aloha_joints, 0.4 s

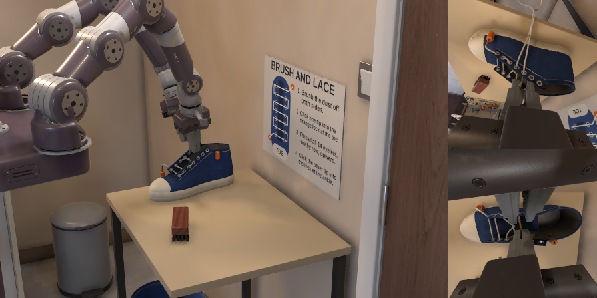R joints -17 53 -7 107 31 17 -105, 503 -17 140, 17 21 -96, 98 3 18, 2. L joints -7 51 2 95 49 39 55, 505 32 155, 1 -48 -88, 100 -1 2, 12. Torso joints 792. Base. Camera -353 -1557 782, 50 80 -35, 85 -53 -1
[-0.114, 0.889, 0.030, 1.662, 0.851, 0.679, 0.958, 0.13, -0.299, 0.918, -0.128, 1.860, 0.546, 0.303, -1.826, 0.02, 0.792, 0.000, 0.000, 0.000]

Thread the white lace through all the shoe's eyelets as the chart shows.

[-0.252, 0.899, -0.035, 1.627, 0.377, 0.635, 1.495, 0.13, -0.171, 0.890, -0.032, 1.858, 1.260, 0.450, -2.594, 0.00, 0.792, 0.000, 0.000, 0.000]
